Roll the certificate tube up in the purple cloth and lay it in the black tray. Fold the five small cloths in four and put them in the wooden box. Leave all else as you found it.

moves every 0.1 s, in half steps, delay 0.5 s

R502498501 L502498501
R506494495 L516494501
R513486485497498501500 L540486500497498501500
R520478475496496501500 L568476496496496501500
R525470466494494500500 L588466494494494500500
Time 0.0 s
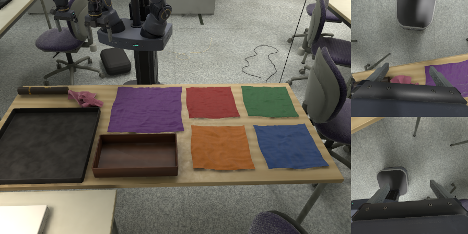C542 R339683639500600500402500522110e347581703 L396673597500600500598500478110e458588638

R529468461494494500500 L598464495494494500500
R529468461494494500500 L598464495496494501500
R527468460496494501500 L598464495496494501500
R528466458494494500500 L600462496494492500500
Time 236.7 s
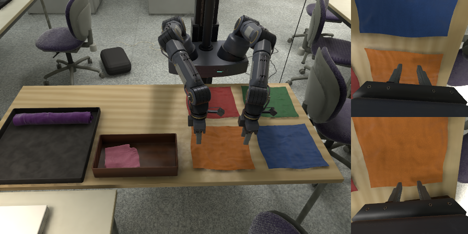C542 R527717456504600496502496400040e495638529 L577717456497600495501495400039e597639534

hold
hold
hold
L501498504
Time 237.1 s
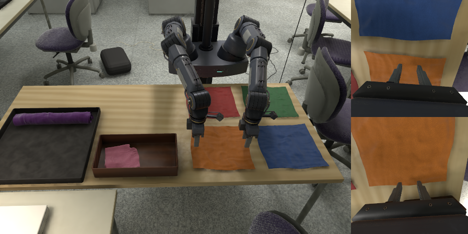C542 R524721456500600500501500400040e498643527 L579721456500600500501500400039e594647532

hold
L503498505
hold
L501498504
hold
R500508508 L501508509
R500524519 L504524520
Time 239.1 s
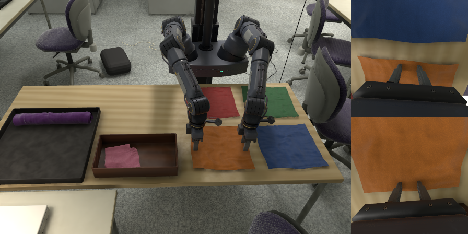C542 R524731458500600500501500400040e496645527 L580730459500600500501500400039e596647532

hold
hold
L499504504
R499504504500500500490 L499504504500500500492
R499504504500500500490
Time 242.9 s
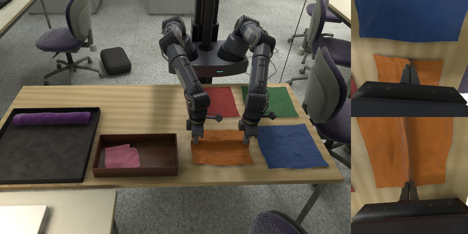C542 R524724458500600500501500400002e496641528 L580724459500600500501500400002e597642533

hold
hold
R501480504 L499480504
R501460504 L501458504
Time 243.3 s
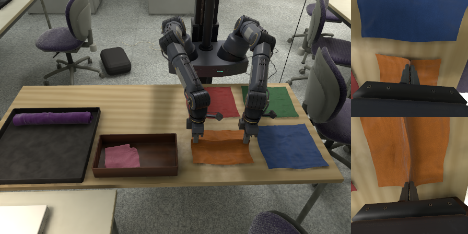C542 R524723458500600500501500400002e496641528 L580723459500600500501500400002e596641533

R501438504500498500500 L500438506
R502428507 L501430511
R501424509 L500426513502498501500
R502428515 L501428517
R500436527502498501500 L501436530502498501500
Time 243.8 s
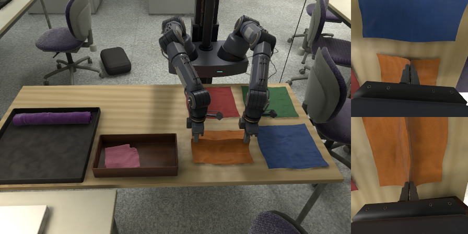C542 R525721458500600500501500400002e496640528 L580721459500600500501500400002e597641533

R500446540504498501500 L503444545503498499500
R500458554504498499500e472456523 L502456559504498499500
R501466563506498500500e467458525 L500466567506498500500
R499472571508498500500e471456526 L500474573508498500500
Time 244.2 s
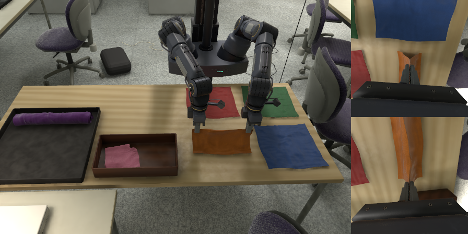C542 R525706460500600500502500400002e495632530 L580706461500600500502500400002e597632536

R500480573508498500500 L499480575508498500500
R499490575511498499500 L499488577510500501500
R499494577513500500500 L498494579512500502500
R496498578513500500500 L498498579513500500500
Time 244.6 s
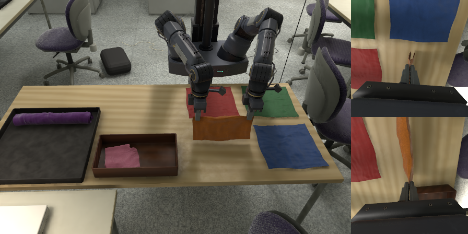C542 R525696468500600502503502400002e491622535 L580696470500600502503502400002e601619541

R499500577512500502500 L499500577513498500500
R499500577512500502500 L498500579513498500500
R499500577513500500500 L498500579512500502500
R497500577513498500500 L497500577512500502500
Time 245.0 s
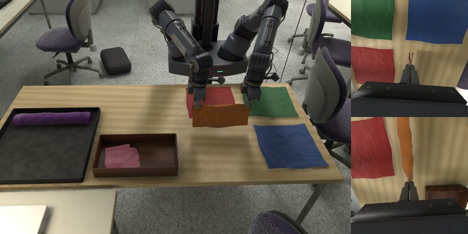C542 R525693483500600509504509400002e485612541 L580692486500600509504509400002e605608549

R497500577513498500500 L499500577513500500500
R497500577513500500500 L498500579513500500500
R497502575512500502500 L497500577512500502500
R498500558510500501500 L498500560510500501500
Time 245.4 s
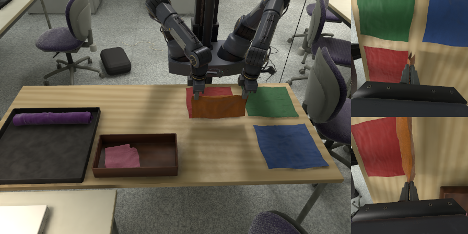C542 R524693499499599517504517402002e481606547 L580693502499599517505517402002e608601556

R500500540 L500500540506500500500
R500500521 L500500521
R500498508502500501500
R499498502
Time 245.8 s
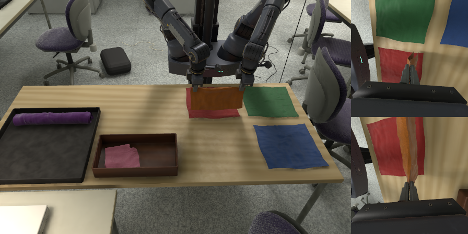C542 R524693513499597525505525403002e478601552 L579693516499597524505524403002e611596562

hold
hold
hold
L500500500
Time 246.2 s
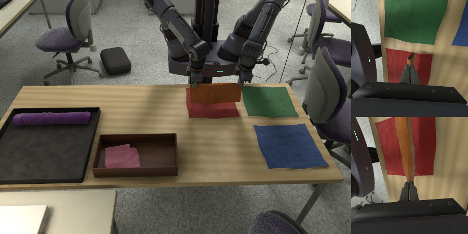C542 R523693523499596529505529404002e477599555 L579693526499596529504529404002e612594565

hold
L500500500
hold
hold
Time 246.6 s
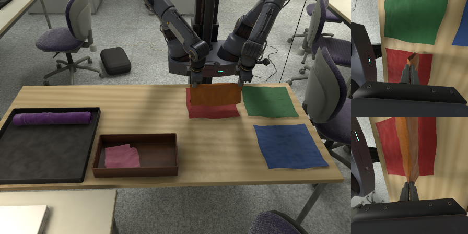C542 R523693522498595530505530405002e477599555 L579693526499596529504529404002e612594565

hold
hold
B500495500
B500486500
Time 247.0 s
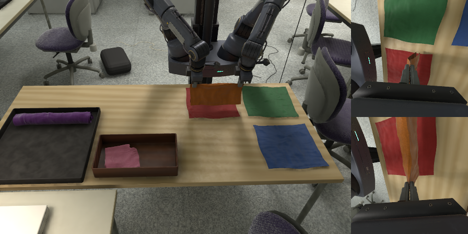C542 R523693522498595530505530405002e477599555 L579693525499596529504529404002e612594565

B500473500
B500461499
B500451499
B500443499
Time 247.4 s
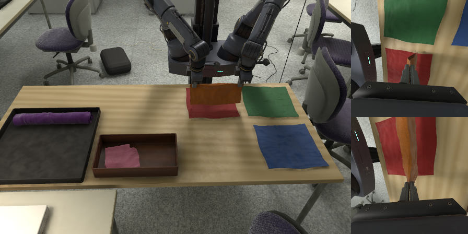C542 R523693522498596530504530405002e477599555 L579693525499596529504529404002e612594565

B499437499
L499498502 B499434499
B500432499
B500433499
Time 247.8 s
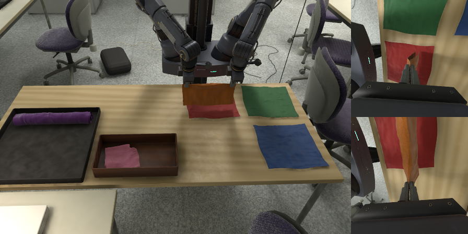C542 R514693522498595530504530405002e467599554 L569693525498596529504529404002e602594564

B500437499
B500444499
B500451499
B500462500
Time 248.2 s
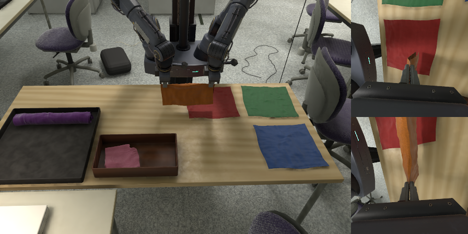C542 R484693521499596530504530405002e441599553 L540693523499596529504529404002e577594563

B500472500
B500485500
hold
hold
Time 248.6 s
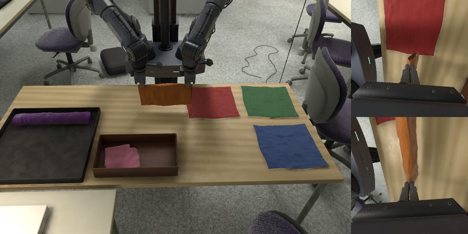C542 R461693520499596530504530405002e414599552 L516693522499596529504529404002e550594562

hold
hold
hold
hold
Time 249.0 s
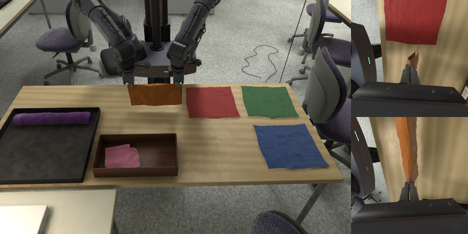C542 R448693519499595530504530405002e402599552 L503693522499596529504529404002e538594561

hold
R501508504504500499500 L500510506506500500500
R500520506511498499500 L499520510513498500500
R500532506516498501500 L500532508516498501500
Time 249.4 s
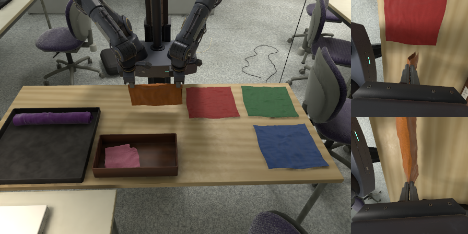C542 R449693519499595530504530405002e402599552 L504693522499596529504529404002e538594561

R501536504516500501500 L501536503516500501500
R502536494512500502500 L502536492512500502500
R501534484508500500500 L501534484508500500500
R501532475506500500500 L503532476506500500500
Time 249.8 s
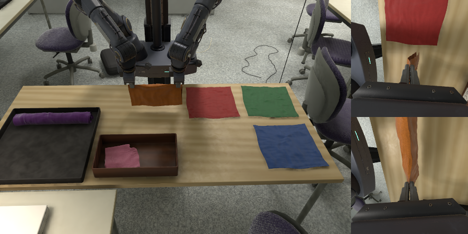C542 R449695520499595532504532405002e402600551 L504695522499595532504532405002e538594560

R501534471504500499500 L502534473504500499500
R501532471504500501500 L501532471504500501500
R500532473504500501500 L500532473504500501500
R503532471 L503532471504500499500
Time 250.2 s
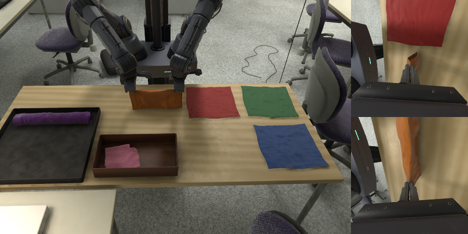C542 R449702519498591541504541409002e404607544 L504702521498591541504541409002e536601553

R501532471504500499500 L503532471504500499500
R501530471 L501530471
R501530471502500501500 L501530471
R501528469 L501530469500500500500
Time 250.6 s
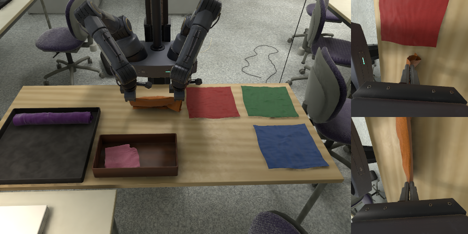C542 R449709513498589545504545411002e407614538 L504709515498589545504545411002e535609546

R501528469500500500500 L501528469
R501528469 L501526469
R501528469 L501526469
R502526467 L502528467500500500500
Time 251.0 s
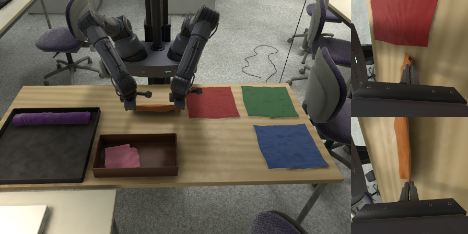C542 R449715507498588547504547412002e409622532 L505715510498588547504547412002e533617540

R501526469 L503526470
R501520477 L503520478
R502512486 L500512485
R502504494 L500504494
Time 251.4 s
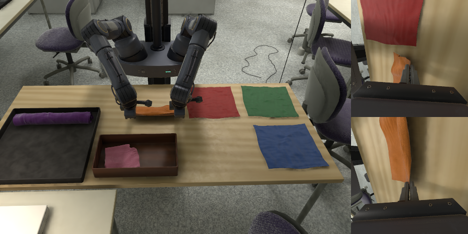C542 R450722499498588548504548412002e413630528 L505722502498588548504548412002e531625535

L501502498
R499500502
hold
L499498502
